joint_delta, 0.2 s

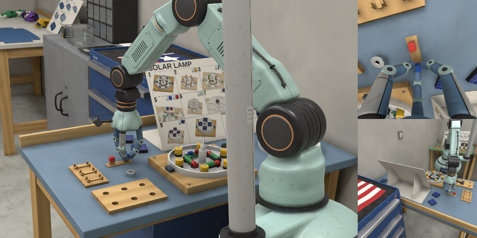R joints -9 37 93 -2 42 59, 515 83 29, -1 0 -100, 66 -75 0, 13, tips 0 -14 147, 13 8 147, -12 7 147. Torso joints 256. Base. Camera -664 842 655, 73 -60 -34, -62 -78 4

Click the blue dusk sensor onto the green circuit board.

R500497499500504500487t500510495i489494493m511494493 B500500500
